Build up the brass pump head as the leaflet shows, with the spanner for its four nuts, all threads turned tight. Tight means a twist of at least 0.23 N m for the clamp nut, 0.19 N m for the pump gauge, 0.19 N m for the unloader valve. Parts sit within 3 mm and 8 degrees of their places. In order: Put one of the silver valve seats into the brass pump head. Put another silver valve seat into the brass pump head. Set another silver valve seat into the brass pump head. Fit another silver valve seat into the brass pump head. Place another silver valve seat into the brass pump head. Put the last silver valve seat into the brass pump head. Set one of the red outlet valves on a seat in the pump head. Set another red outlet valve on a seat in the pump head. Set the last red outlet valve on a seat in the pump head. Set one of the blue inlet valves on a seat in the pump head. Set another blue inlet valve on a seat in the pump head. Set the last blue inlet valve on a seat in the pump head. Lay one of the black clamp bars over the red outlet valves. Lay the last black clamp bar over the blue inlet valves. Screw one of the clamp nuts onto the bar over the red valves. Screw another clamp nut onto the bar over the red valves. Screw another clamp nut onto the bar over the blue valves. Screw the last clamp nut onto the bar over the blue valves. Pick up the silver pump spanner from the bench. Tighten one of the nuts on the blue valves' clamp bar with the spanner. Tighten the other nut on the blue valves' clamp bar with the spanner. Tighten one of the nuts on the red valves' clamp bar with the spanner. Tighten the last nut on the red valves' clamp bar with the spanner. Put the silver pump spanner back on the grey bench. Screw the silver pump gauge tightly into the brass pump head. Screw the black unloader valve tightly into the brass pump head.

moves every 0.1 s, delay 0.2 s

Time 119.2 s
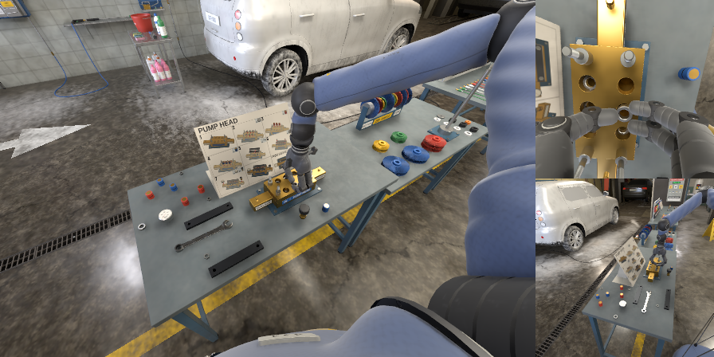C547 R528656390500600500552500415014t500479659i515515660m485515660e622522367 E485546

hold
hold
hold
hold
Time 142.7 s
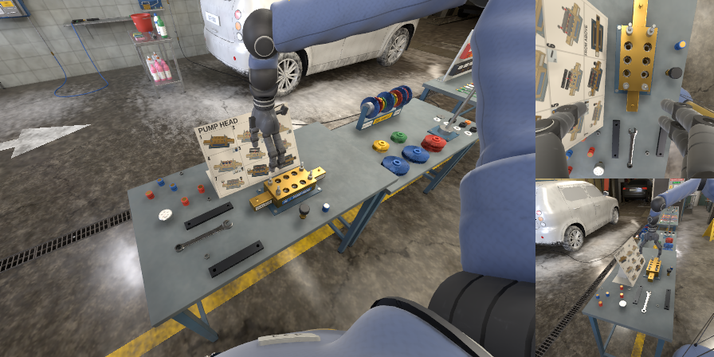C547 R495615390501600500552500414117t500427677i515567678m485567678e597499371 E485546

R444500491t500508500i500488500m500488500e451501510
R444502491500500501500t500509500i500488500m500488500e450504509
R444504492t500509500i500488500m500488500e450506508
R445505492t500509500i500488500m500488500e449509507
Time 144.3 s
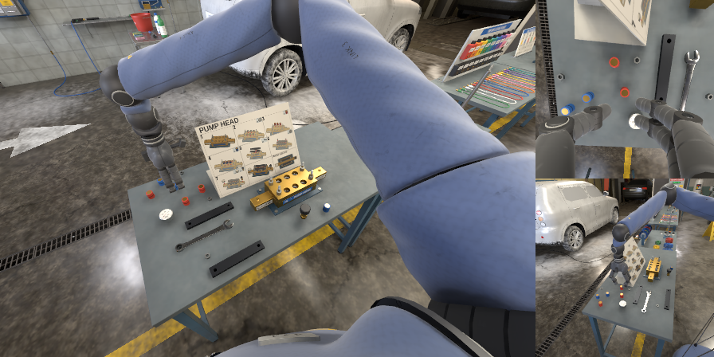C547 R414641379501600499552499414036t500468676i515526677m485527677e515516377 E485546

R499512498
R500505498i500502500
hold
hold
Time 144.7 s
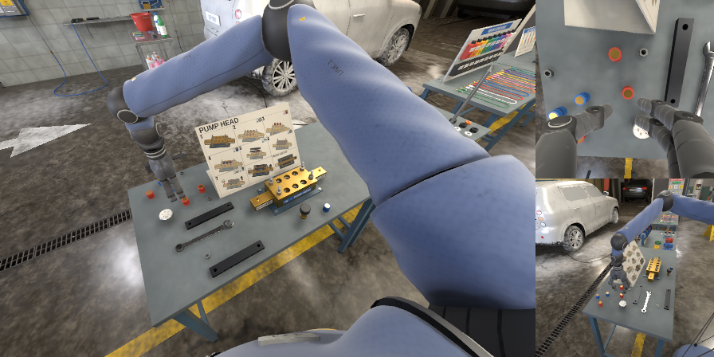C547 R412652379500600500552500414037t500469677i515528678m485529678e512524378 E485546

hold
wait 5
R503503500
R507509501e503504502
R510515502
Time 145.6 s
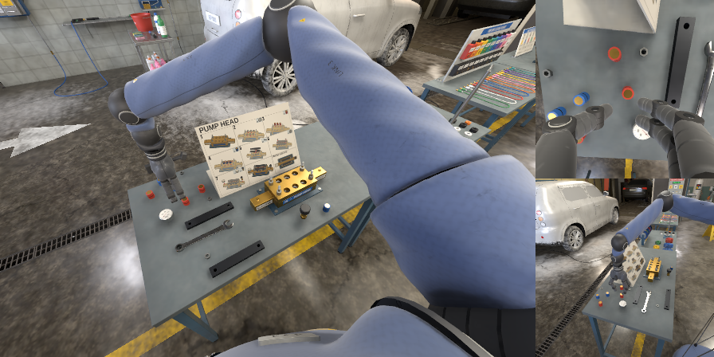C547 R412652379500600500552500414038t500469677i515530678m485529678e512524378 E485546

R510518502
R506519501
R502518500
R500514499
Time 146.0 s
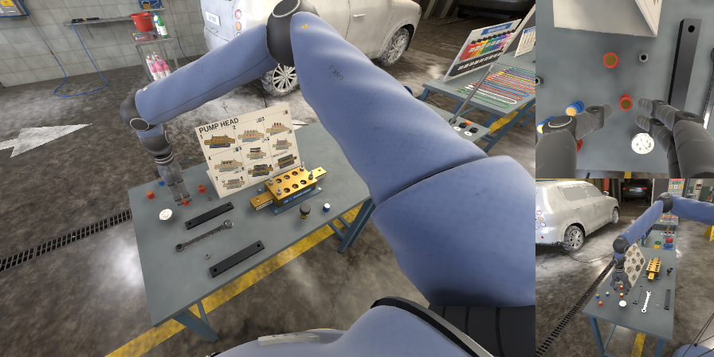C547 R416659380500600500552500414038t500469677i515530678m485529678e514526380 E485546

R500509498
R500504498
hold
hold
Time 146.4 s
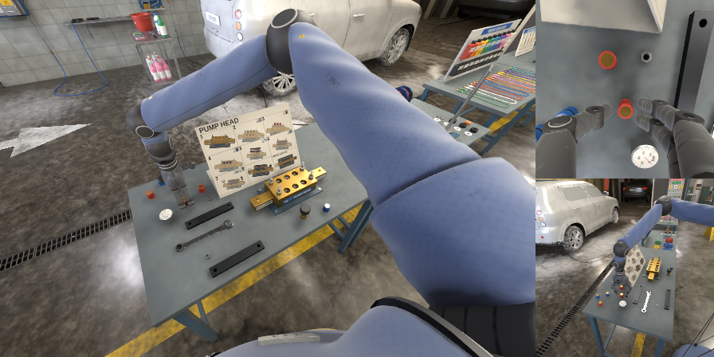C547 R416665380500600500552500414038t500469677i515530678m485529678e514531380 E485546

Rt500505500i500495500m500495500
R499499499
Rt500506500
Rt500505500i500495500m500495500
Rt500505500i500495500m500495500
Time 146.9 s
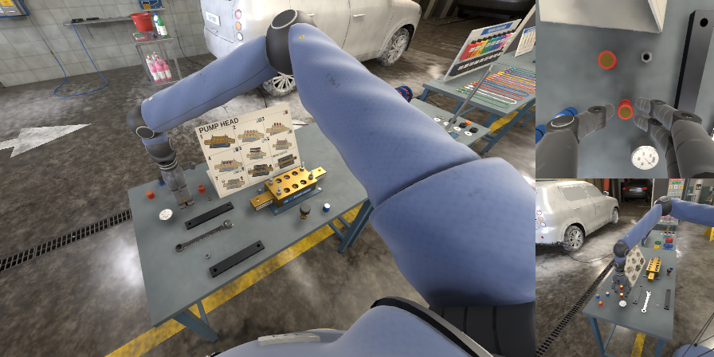C547 R416665380500600500552500414030t500473677i515526678m485525678e514531380 E485546

Rt500505500i500495500
Rt500505500i500495500m500495500
Rt500505500i500495500m500495500
Rt500501500i500495500m500495500
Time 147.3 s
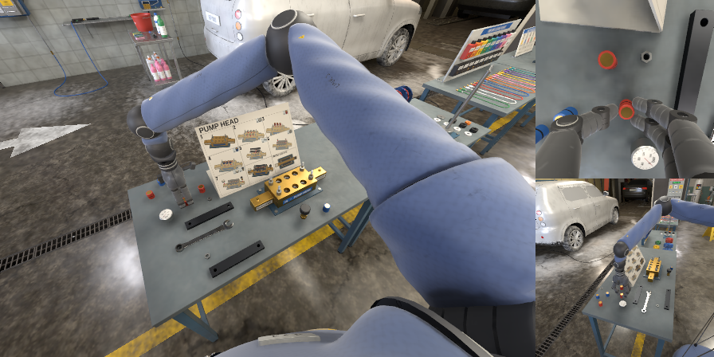C547 R416665380500600500552500414020t500479677i515521678m485521678e514531380 E485546

Rt500505498i500497499m500497499
Rt500510495i500494497m500494497
Rt500516494i500491496m500491496
Rt500514494
Ri500490496m500490496
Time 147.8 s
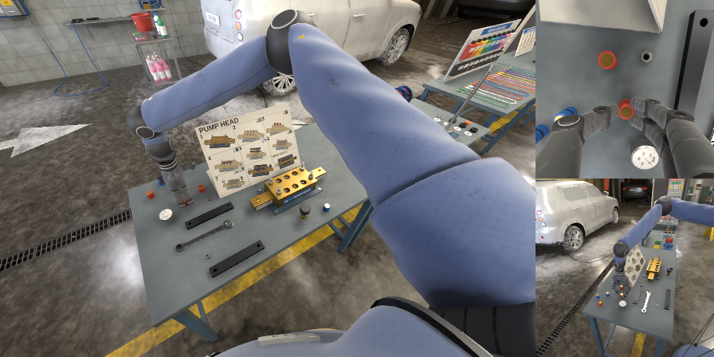C547 R416665380500600500552500414016t500480677i515519678m485519678e514531380 E485546

Ri500489496
hold
hold
R500494499
R500489499
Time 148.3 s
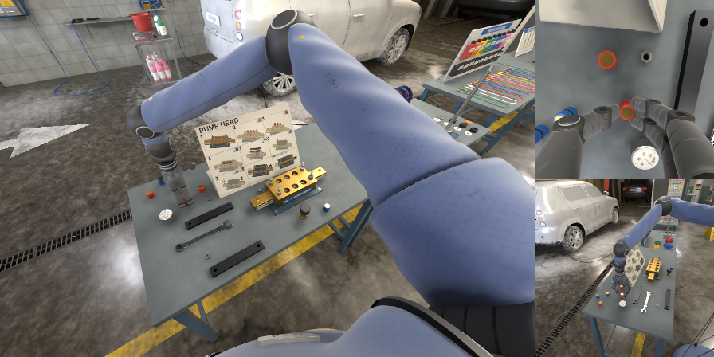C547 R416665380500600500552500414014t500482676i515519678m485518678e514531380 E485546

R499486499
R499487499
R499486499
R501484499
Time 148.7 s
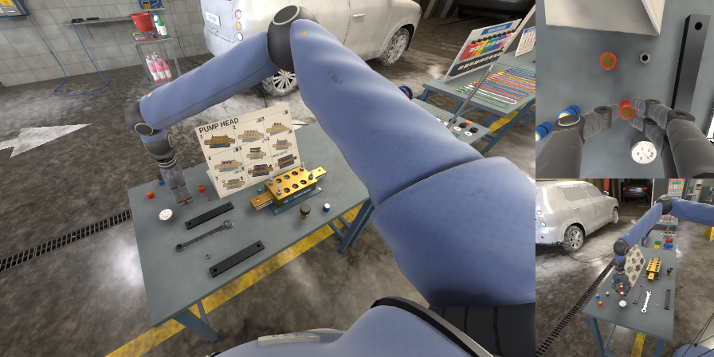C547 R416662380500600500552500414014t500482676i515519678m485518678e515529380 E485546

R507481500
R515478502
R527477504e526483503
R538476507e537480504
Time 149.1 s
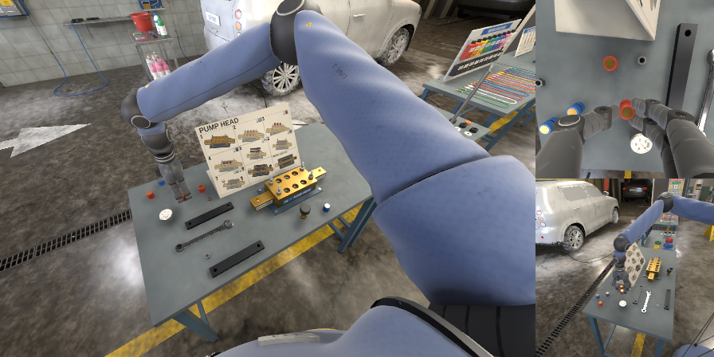C547 R417656380500600500552500414014t500482676i515519678m485518678e517525380 E485546

R546476507
R549477508
R550479508
R550480509
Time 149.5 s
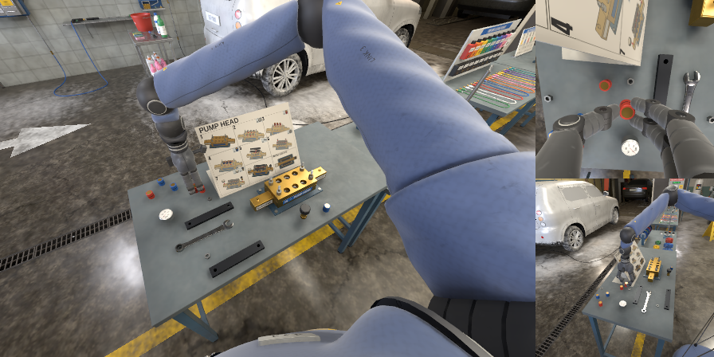C547 R432646383499600500552501414014t500482676i515519678m485518678e532517382 E485546

R551481509e549486498
R551482509e549486496
R551481509e550487494
R552483508e551491493
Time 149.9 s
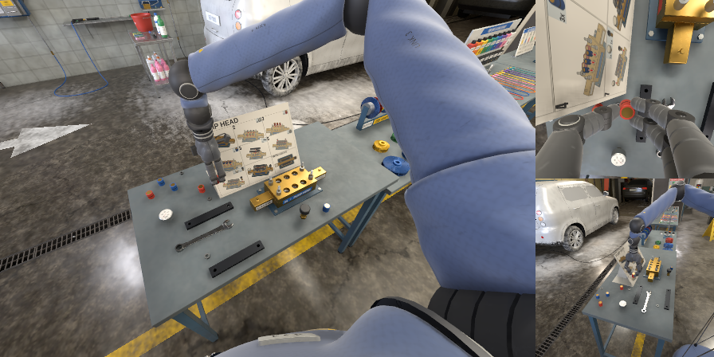C547 R453638387499600500552501414014t500482676i515519678m485518678e554511382 E485546

R553484509e551492491
R553487509e550495490
R553490509e550497489
R553495508e548501488
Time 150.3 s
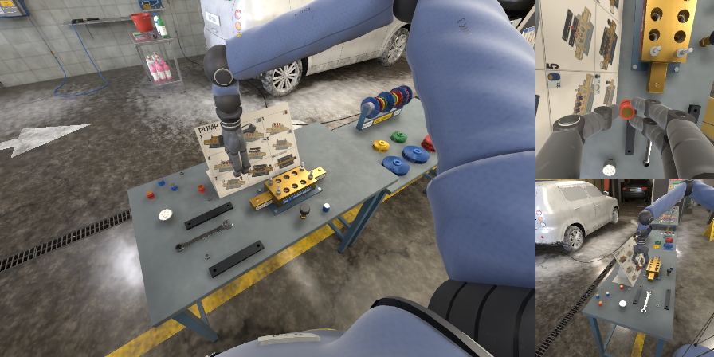C547 R475632391499600500552501414014t500482676i515519678m485518678e576506379 E485546

R550500509e545503488
R545508508
R538517506
R529525504
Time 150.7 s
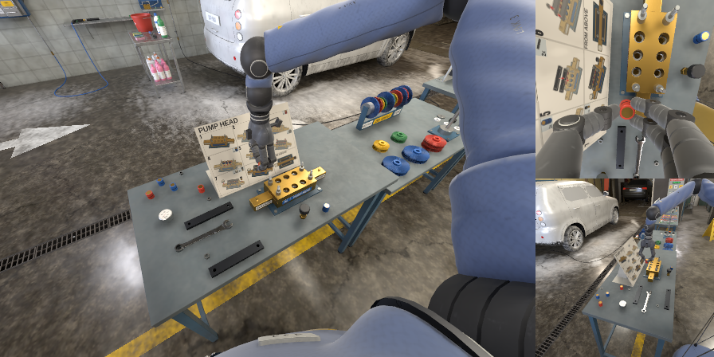C547 R496630395499600500552500414014t500482676i515519678m485518678e596505374 E485546

R519530502
R510531501
R504525500e500515505
R501517499e497510504
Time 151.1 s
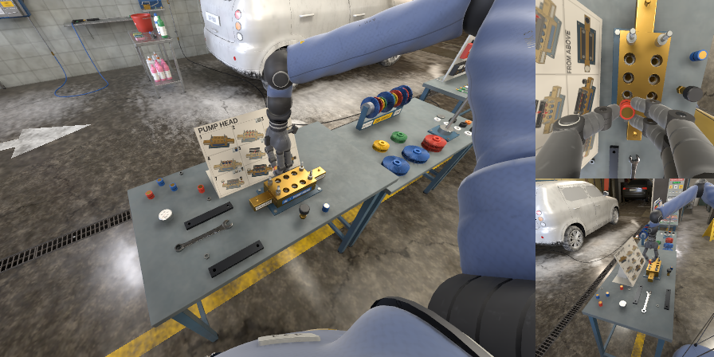C547 R509640398500600500552500414014t500482676i515519678m485518678e606512372 E485546

R499507498
hold
hold
R500498499
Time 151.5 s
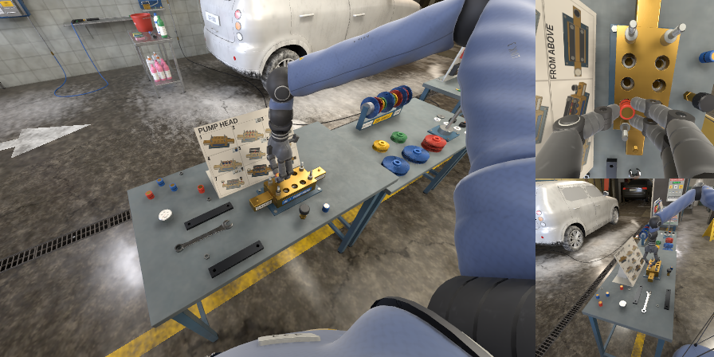C547 R511648398500600500552500414014t500482676i515519678m485518678e606516374 E485546

hold
hold
hold
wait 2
R499500499t500512496
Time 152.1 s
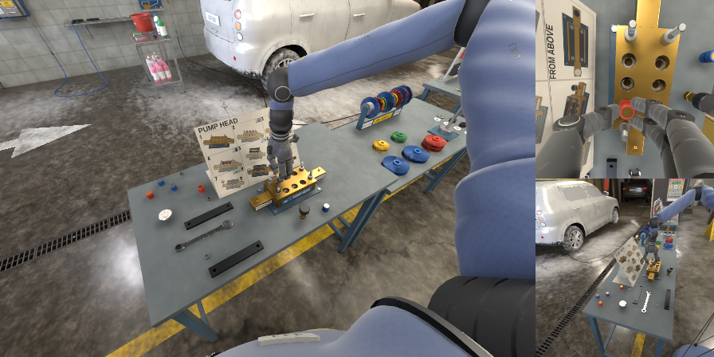C547 R511648398500600500552500414014t500482676i515519678m485518678e606516374 E485546

R498501499
R498502499
R499502499
R499501499
R499500498
